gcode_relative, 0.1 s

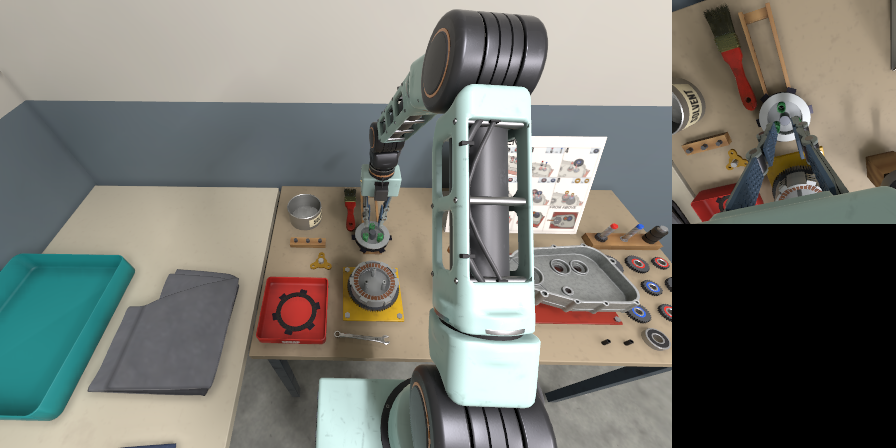R 554 36 96, -2 0 -100, 0 -100 0, 27. Base. Camera -3 137 753, 63 1 -77, 2 -100 0

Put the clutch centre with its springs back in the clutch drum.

G91 G1 X1.0 Y-0.4 Z-4.6
